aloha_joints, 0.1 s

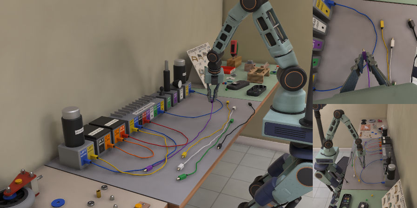R joints -21 23 -37 127 -9 20 59, 447 -167 79, 17 -33 -93, -89 -46 0, 12. Torso joints 307. Base. Camera -190 1489 661, 48 -81 -33, -86 -50 -3
[-0.364, 0.408, -0.641, 2.212, -0.154, 0.351, 1.023, 0.09, 0.307, 0.000, 0.000, 0.000]

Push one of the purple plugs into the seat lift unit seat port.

[-0.240, 0.401, -0.526, 2.174, -0.152, 0.324, 0.850, 0.00, 0.307, 0.000, 0.000, 0.000]
